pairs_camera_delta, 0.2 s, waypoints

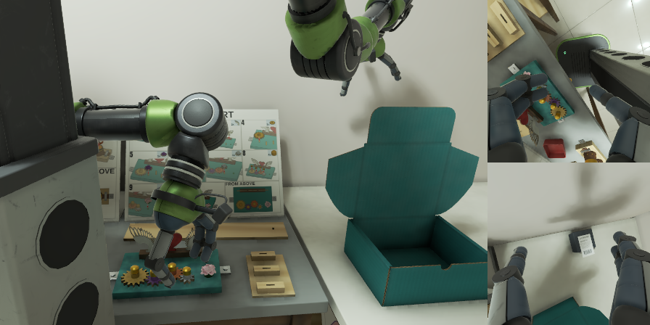R 353 -224 1011, 32 61 73, 94 -30 -16, 126, tips 0 -75 146, 12 74 147, -12 74 147. L -94 170 581, 2 94 35, -50 31 -81, 60, tips 0 39 137, 12 -38 138, -12 -38 138. Base. Camera 463, 3 -94 -33

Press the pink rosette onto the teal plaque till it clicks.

R: position x=+0 y=+0 z=+0 rotation rx=+0.0 ry=+0.0 rz=-0.1 | L: position x=-18 y=-2 z=-25 rotation rx=-0.9 ry=+0.0 rz=+3.3 grip=+1 thumb thumb_x=+0 thumb_y=+0 thumb_z=+0 index index_x=+0 index_y=+0 index_z=+0 middle middle_x=+0 middle_y=+0 middle_z=+0 | base forward=+0 left=+0 turn_left=+0.0
